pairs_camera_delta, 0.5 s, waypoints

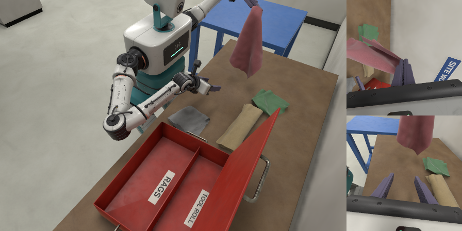R 188 -151 1135, 60 -7 80, 69 56 -46, 66. L 371 -456 1025, 56 82 -13, 57 -50 -66, 2. Base. Camera 904, 1 -65 -76

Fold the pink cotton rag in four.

R: position x=+0 y=+0 z=+0 | L: position x=-47 y=+33 z=-30 rotation rx=+3.1 ry=+9.4 rz=+0.5 grip=+1 | base forward=+0 left=+0 turn_left=+0.0
